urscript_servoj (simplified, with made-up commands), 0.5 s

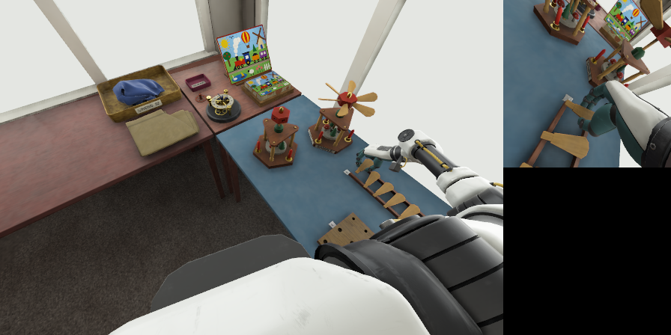R joints -8 64 65 101 -47 -58, 334 -623 55, 0 0 -100, 96 30 0, 20, tips 15 28 124, 24 62 125, 6 65 125, -9 40 58, -21 40 53. Torso joints 442. Base. Camera 57 -30 732, 52 -18 -83, -32 -95 0
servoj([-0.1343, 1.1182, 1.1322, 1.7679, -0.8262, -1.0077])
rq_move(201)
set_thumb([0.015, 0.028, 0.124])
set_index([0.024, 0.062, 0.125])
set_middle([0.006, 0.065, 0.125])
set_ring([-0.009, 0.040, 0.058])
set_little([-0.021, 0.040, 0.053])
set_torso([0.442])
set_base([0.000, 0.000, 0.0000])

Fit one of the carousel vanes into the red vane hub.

servoj([-0.2058, 1.1657, 1.2988, 1.7765, -0.7700, -0.9547])
rq_move(240)
set_thumb([0.017, 0.044, 0.120])
set_index([0.023, 0.053, 0.123])
set_middle([0.005, 0.055, 0.121])
set_ring([-0.010, 0.042, 0.056])
set_little([-0.021, 0.041, 0.051])
set_base([0.000, 0.000, 0.0002])
